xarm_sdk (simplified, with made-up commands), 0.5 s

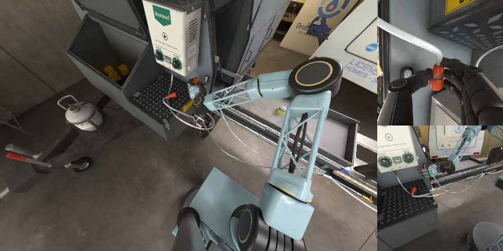R 615 654 1210, 71 66 -26, -69 73 -3, 18, tips 0 -27 174, 30 7 177, 0 14 178, -30 17 178. Base. Camera -6 244 1854, 41 31 -86, 61 -80 0
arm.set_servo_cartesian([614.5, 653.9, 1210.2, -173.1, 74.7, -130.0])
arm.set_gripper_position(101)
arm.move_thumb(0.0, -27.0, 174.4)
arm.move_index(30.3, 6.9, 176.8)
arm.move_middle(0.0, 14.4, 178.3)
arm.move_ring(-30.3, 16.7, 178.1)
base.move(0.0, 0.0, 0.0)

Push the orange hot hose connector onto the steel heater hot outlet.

arm.set_servo_cartesian([593.9, 738.8, 1211.9, -158.5, 78.4, -115.3])
arm.set_gripper_position(20)
arm.move_thumb(0.0, 6.9, 158.5)
arm.move_index(30.3, -10.1, 168.7)
arm.move_middle(0.0, -7.5, 169.1)
arm.move_ring(-30.3, -3.9, 169.8)
